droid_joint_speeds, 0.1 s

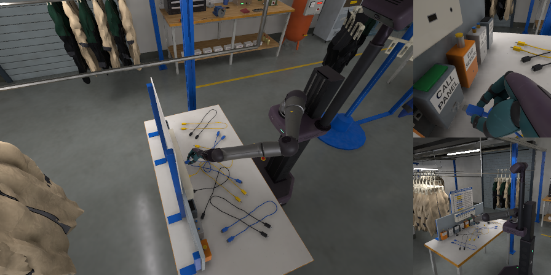R joints -49 93 -67 76 39 24 113, 721 2 57, 63 -1 -78, 1 -100 2, 5, tips 16 32 124, 16 59 125, 6 45 64, -10 43 57, -22 42 51. Torso joints 769. Base. Camera 863 679 1087, -23 -61 -76, -94 34 1

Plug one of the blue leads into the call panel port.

[0.09, 0.00, 0.00, -0.12, -0.02, 0.00, -0.05, 1.00, 0.000, 0.000, 0.000, 0.000, 0.000, 0.000, 0.000, 0.000, 0.000, 0.000, 0.000, 0.000, 0.000, 0.000, 0.000, 0.000, 0.000, 0.000, 0.00]
